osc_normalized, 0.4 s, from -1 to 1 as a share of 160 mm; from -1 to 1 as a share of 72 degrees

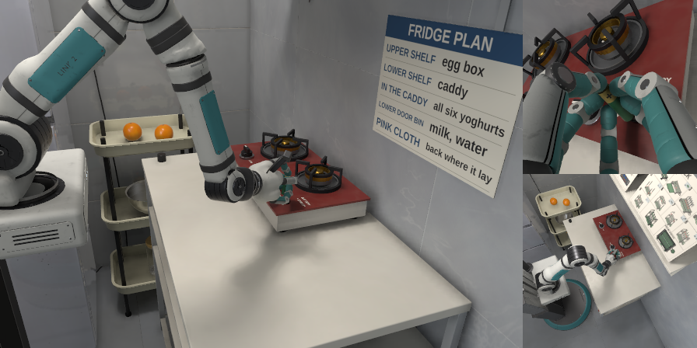R 645 86 136, 79 53 -32, -26 -18 -95, 23, tips 0 -19 145, 12 -3 145, 12 14 145, -14 16 145, -13 -4 146. Base. Camera 237 -842 626, 31 85 -42, 94 -34 2

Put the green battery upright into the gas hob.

[0.024, 0.010, -0.054, 0.003, -0.006, 0.000, 0.90, 0.000, 0.000, 0.000, 0.000, 0.000, 0.000, 0.000, 0.000, 0.000, 0.008, 0.007, -0.003, 0.000, 0.000, 0.000, 0.000, 0.000, 0.000]
